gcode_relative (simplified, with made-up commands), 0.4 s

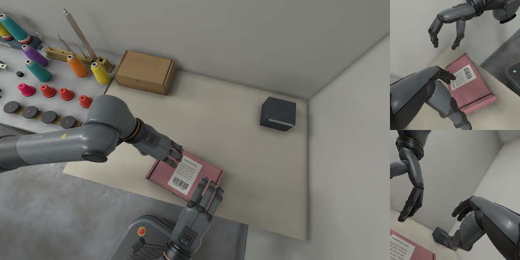R 458 -47 198, 81 0 -59, 59 -2 81, 50, tips 17 13 124, 27 80 125, 6 80 125, -16 80 121. L 484 124 153, 4 10 -99, -21 97 9, 96, tips 17 13 122, 29 -106 123, 6 -107 125, -18 -107 121. Base. Camera 410 -21 695, 35 16 -92, 51 -86 5

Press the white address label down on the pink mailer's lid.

T1 G91 G1 X5.6 Y-25.1 Z10.5 A0.0 B0.0 C0.0 S50.3
T2 G91 G1 X-38.3 Y-34.1 Z-52.1 A0.1 B0.1 C1.4 S96.0
